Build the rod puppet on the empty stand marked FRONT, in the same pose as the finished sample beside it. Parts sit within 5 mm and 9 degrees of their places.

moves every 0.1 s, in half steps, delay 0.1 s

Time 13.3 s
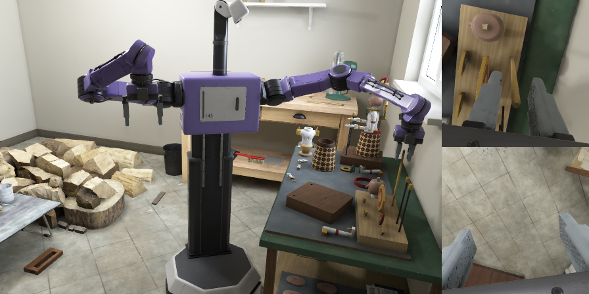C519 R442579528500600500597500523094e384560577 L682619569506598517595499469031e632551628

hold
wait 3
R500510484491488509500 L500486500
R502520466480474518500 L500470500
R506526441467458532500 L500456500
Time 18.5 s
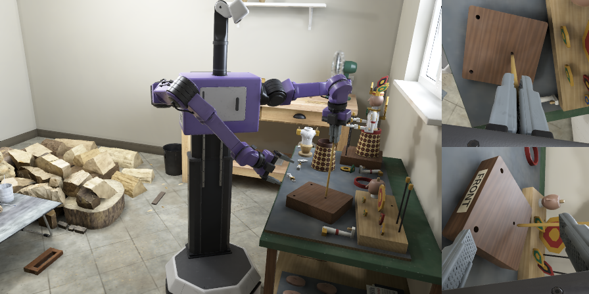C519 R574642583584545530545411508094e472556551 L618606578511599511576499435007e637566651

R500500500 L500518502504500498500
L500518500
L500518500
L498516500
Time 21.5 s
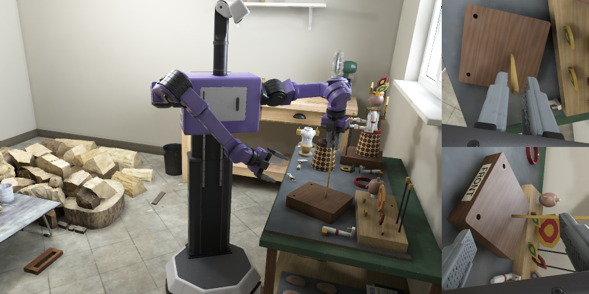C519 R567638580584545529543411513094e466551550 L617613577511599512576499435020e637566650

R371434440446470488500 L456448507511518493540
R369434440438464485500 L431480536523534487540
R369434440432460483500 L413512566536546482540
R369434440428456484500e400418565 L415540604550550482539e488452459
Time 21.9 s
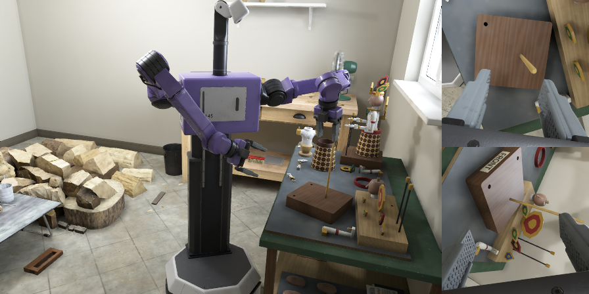C519 R543626568583548528530419551094e447536554 L608603580518596519566502425064e635557645

R369434438424452484500e403428573 L432556632561544483500
R369434438424450484500 L462558651567526489500
R371436440424450484500e422446581 L489552660570506492500
R379440445432454485500e448448578 L511540654566482497500
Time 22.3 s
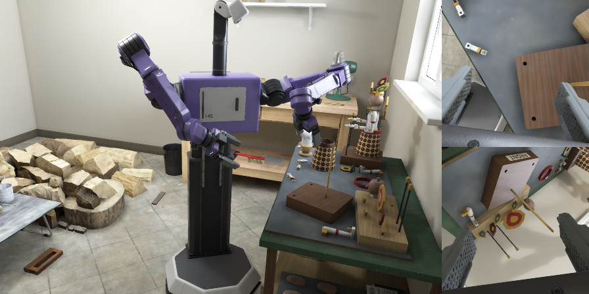C519 R520614557580553528503449586094e429523565 L598612602534582545549525416094e633550639

R390446448440458486500e475452571 L522530645560464500500
R406452454451466489500e495458561 L522518626550456499500e486462542
R428464464463474494500e503470544 L515512597536460500500e449388508
R447472474475482497500e505478532 L510508569520466500500e412336469
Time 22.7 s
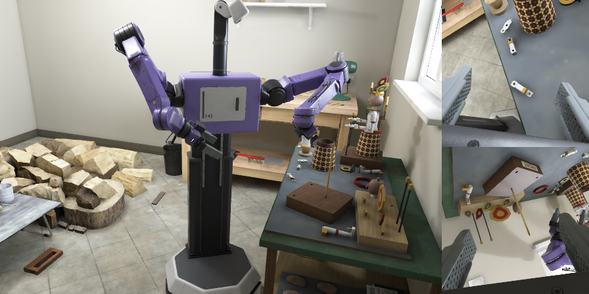C519 R503606549578556528481479596094e422515578 L601617624525564573561548437094e633549645

R453480479481486496500e508486521 L507508549510472499500e405352458
R457482478483488496500e506488517 L509508543506474499500e424400470
R462482480483488496500e506490515 L509508545506474499500e450442483
R466480484484488498500e505490513 L511506547508474499500e465464494
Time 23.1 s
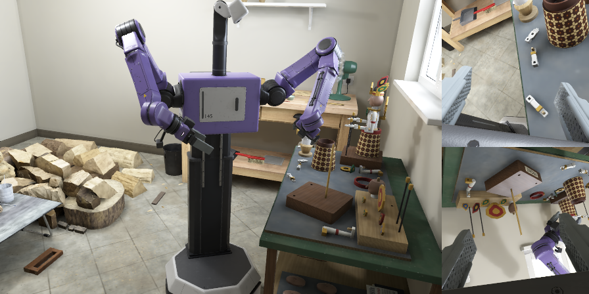C519 R493601544577557527470495595094e423512583 L602618636509554583572554457094e619525640

R451472477481486496500e514486517 L510508569508462497500e452456487
R422460464477482494500e550476519 L509512600503440494500e434444485
R407454456475482495500e586474513 L516518627494422485500e418436485
R413456459479484496500e605480501 L527524640481418472500e421446490
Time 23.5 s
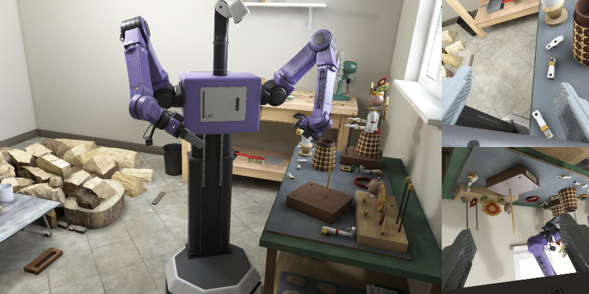C519 R483596540576559527462507592094e426509586 L604620650487551585582554481094e611517638

R443466472488490497500e588492493 L543528636474430461500e435460497
R474480485e555498492 L553530621471452455500e453472493
L570524593475474454500e471486477
L593514558481494458500e485500455
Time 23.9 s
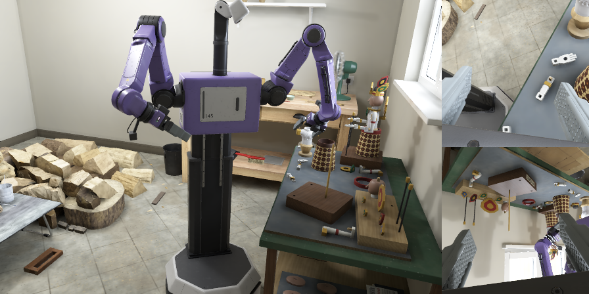C519 R474590535576560527457514589094e441506586 L611625672469568566594534509094e600509637

R498502498500500500500 L622506529486508459500e499512438
L646504512488516461500e510524426
L646508508490520463500e524530439
R502500500 L626516511493518471500e532532464
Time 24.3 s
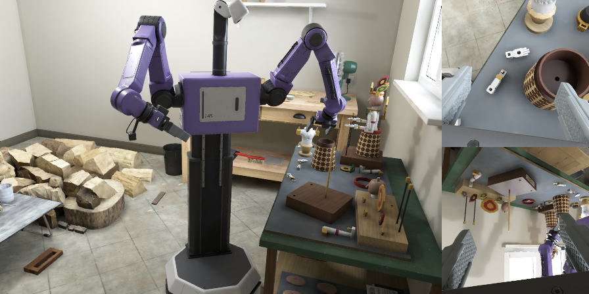C519 R473590535576559527457515589094e442506586 L628626678485578560599514506094e599510628

L584528517494514481500e541530486
L543536524e544532495
L515536523e536526498
L502524514
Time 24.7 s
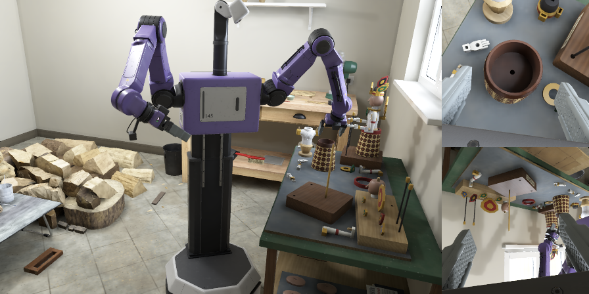C519 R473590535576560527457514589094e441506586 L646631681501582558600501497094e605516624

hold
hold
hold
hold
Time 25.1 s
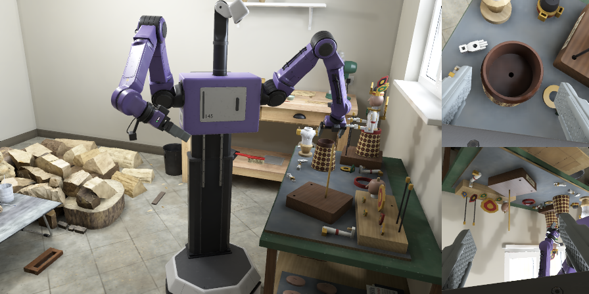C519 R473590535576560527457514589094e441507586 L646633682502582557600500496094e608518624

hold
L500522518500498498500
L498542534
L499556542
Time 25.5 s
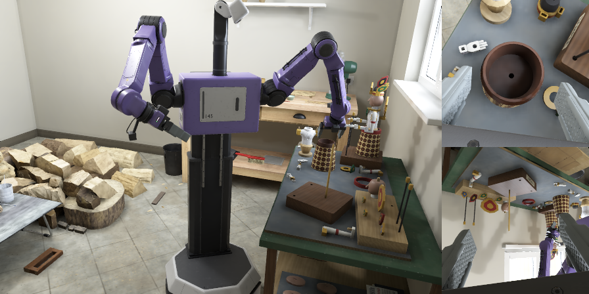C519 R473590535576560527457514589094e441507586 L646635684502582557600500497094e609518624

L500552540500498500500
L501542532
L498530522
L499518512
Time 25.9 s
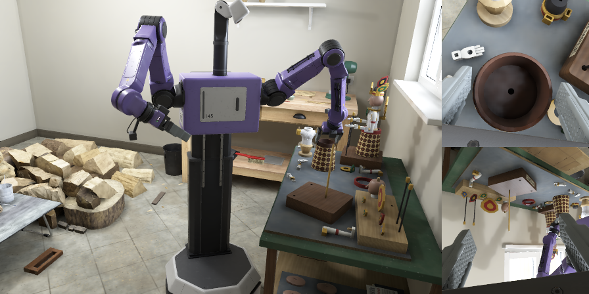C519 R474590535575560527457514589094e441507586 L646644690501582557600500498094e617526624

hold
hold
hold
L500500500500500500460
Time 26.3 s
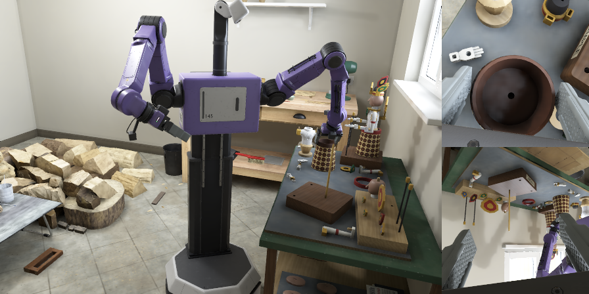C519 R473590535576560527457514589094e441507586 L646645691501582558600500498094e619529624

L498498500500500500460
L498498500500500500460
L498498500500500500490
L500498500500500500490
L500498500500500500490
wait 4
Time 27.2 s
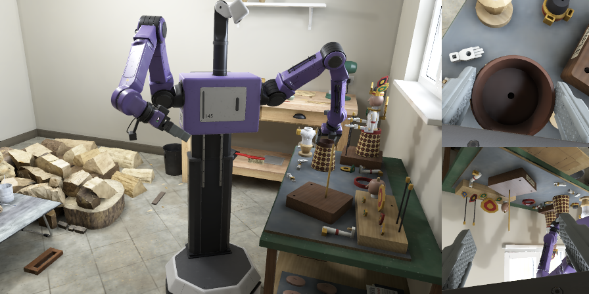C519 R473590535575560527457514589094e441507586 L646645691501582557600500498085e619529625

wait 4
L498468498
L497436492500498500500
L491402469500490498500
L481382440500480498500e399416497
L470376409500466498500e387426474
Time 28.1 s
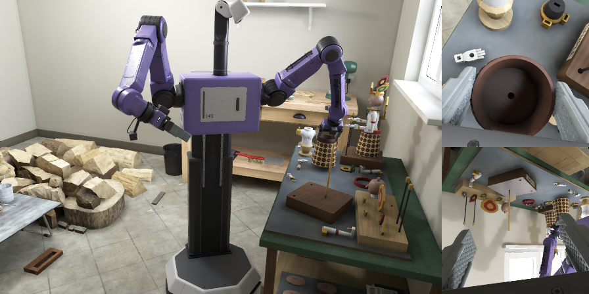C519 R474590535575560527456514589094e441507586 L645637690500582557600500499085e613521626

L463380385500456500500e388448448
L460390370500448500500e395468439
L459394362500442500500
L458398358500440500500
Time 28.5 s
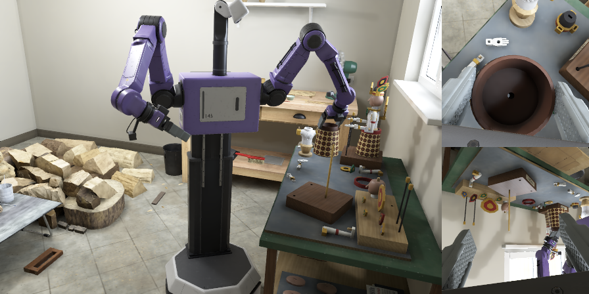C519 R473590535576560527457514589094e441506586 L640616672487582556597500523085e593510620

L458400356500440500500
L458402356500444500500
L458404354500452500500
L460404353500464500500
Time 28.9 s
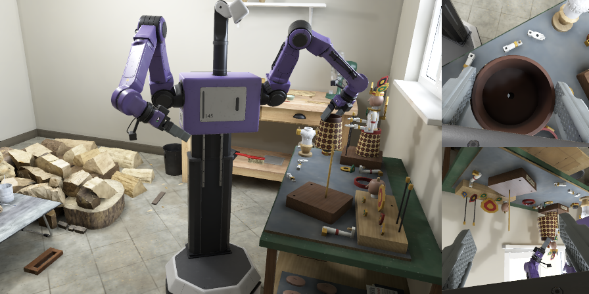C519 R473590535575560527457514589094e442506586 L632599648469582547583500555085e579509613

L462406353500476500500
L462408353
L462410353
L462414351
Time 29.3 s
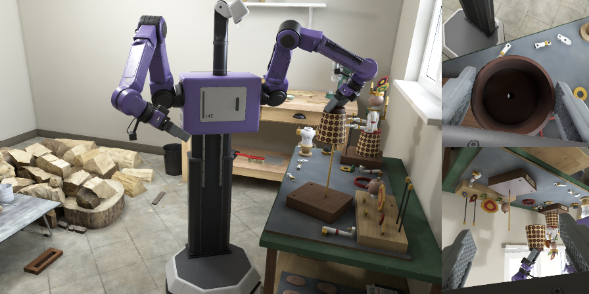C519 R473590535575560527457514589094e442506586 L626582622462583541573500568085e568509609

L462418349
L464428353500498502500
L465444363
L472476388
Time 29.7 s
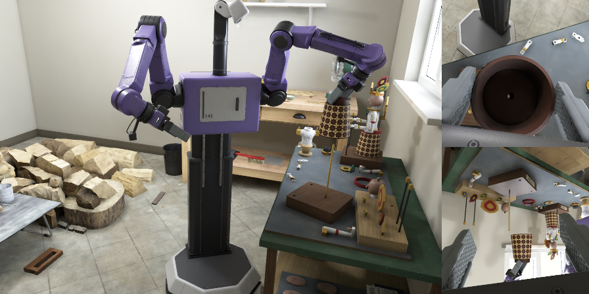C519 R473590535575560527457514589094e442506586 L620570600462582541573499569085e564510607

L479508418500500500500
L489532451
L493538477
L497528494
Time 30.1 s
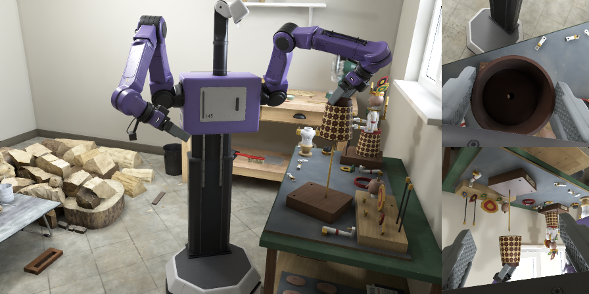C519 R473590535575560527457514589094e441506586 L615567581461582542573500569085e567512604

hold
L500502502
hold
hold
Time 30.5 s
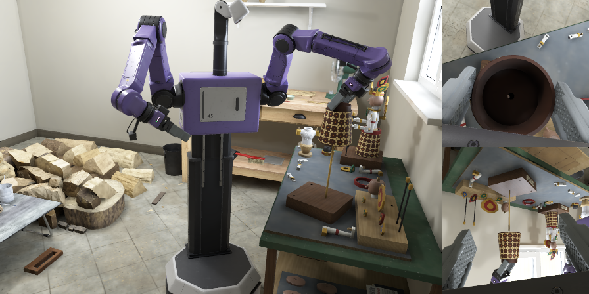C519 R473590535575560527457514589094e441506586 L615571580461582542572500569085e567513602

hold
hold
hold
L498500502
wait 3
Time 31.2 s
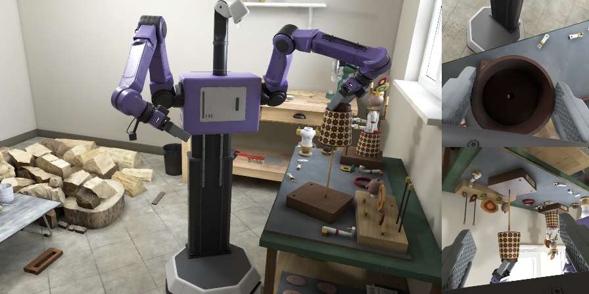C519 R473590535575560527457514589094e441506586 L615571580461582542572500569085e567513602

L498504496500500502500
L497512494
L497516494500500504500
L500518498500500502500e497510486
L500518500e495510487
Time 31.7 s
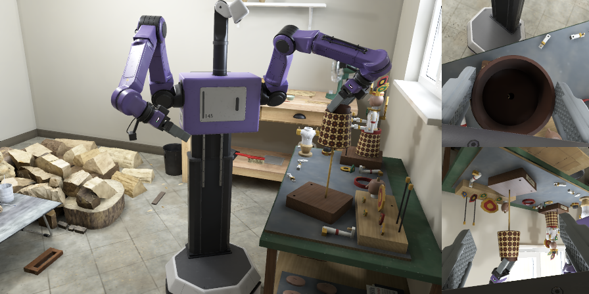C519 R473590535576560527457514589094e441506586 L615573579460582542572500569085e567513602

L500516500
L498510500
hold
hold
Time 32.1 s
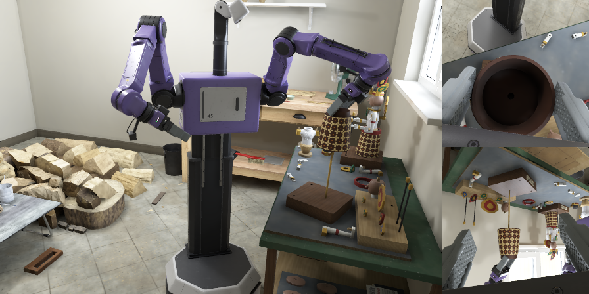C519 R473590535575560527457514589094e441506586 L615576579460581542572501569085e567515600

hold
L500524502
L500550502
L500578502
